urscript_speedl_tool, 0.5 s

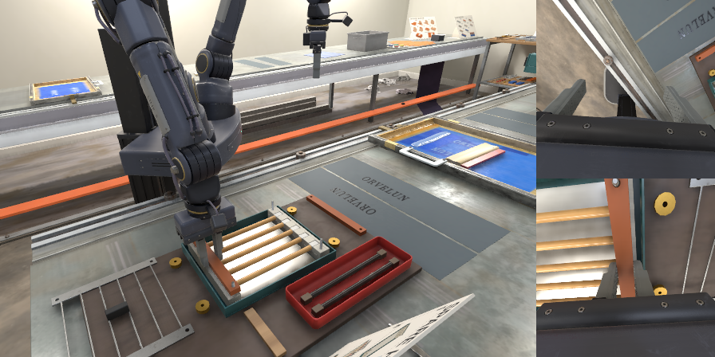R -134 479 539, 0 100 1, -84 1 -55, 21. L 150 213 1111, 0 100 0, -13 0 -99, 110. Base. Camera 544, -1 48 88, 100 3 0

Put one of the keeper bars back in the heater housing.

speedl(in_tool([0.001, 0.000, 0.013, 0.00, 0.00, 0.00]), a=5) # right
rq_move(167) # right
speedl(in_tool([0.000, 0.000, 0.000, 0.00, 0.00, 0.00]), a=5) # left
rq_move(0) # left
set_base([0.000, 0.000, 0.000])
